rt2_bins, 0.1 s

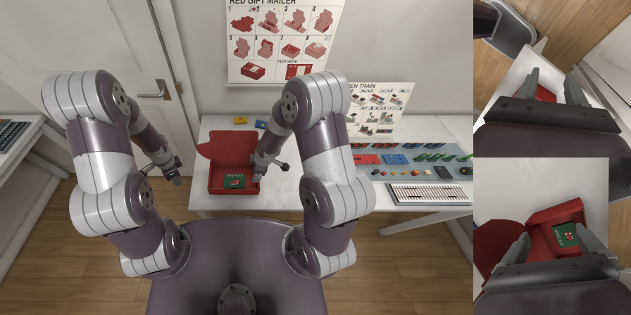R 384 -88 134, 18 6 -98, -97 20 -17, 90. L 340 252 147, 0 0 -100, 87 50 -1, 50. Base. Head 0 57. Camera 12 0 813, 54 0 -84, 0 -100 0

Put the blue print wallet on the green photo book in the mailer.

0 132 108 128 132 116 115 12 128 128 128 128 128 128 119 128 128 128 128 128
